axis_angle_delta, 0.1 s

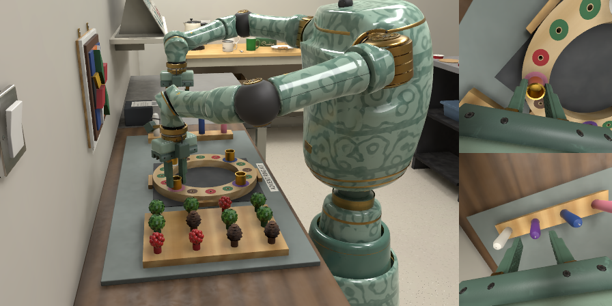R 503 -374 136, 0 0 -100, -100 8 0, 48. L 535 75 58, 0 0 -100, -85 -52 0, 29. Base. Camera 564 1165 557, -14 -92 -36, -99 16 0

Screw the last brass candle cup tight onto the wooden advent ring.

right position: 0.0 0.0 0.0
left position: 0.0 -0.1 0.0; rotation: 0.00 0.00 -1.00 27.5; gripper: 0.0
base: 0.0 0.0 0.0
